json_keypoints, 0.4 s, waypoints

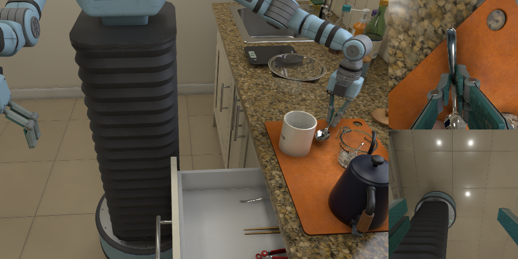R 553 -212 358, 0 0 -100, 0 -100 0, 120. L 282 634 186, 5 -6 -100, 67 74 -1, 9. Camera 1135 143 829, -79 6 -61, 7 100 1
{"right": {"points": [552.8, -211.8, 478.5, 552.7, -141.9, 358.5, 552.7, -281.8, 358.5]}, "left": {"points": [276.5, 640.6, 306.1, 291.6, 644.2, 186.3, 272.5, 622.9, 186.7]}}

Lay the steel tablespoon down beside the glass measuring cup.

{"right": {"points": [552.9, -211.9, 478.0, 552.7, -142.0, 358.0, 552.7, -282.0, 358.1]}, "left": {"points": [273.9, 641.2, 286.0, 288.8, 641.0, 166.5, 275.3, 626.2, 166.5]}}
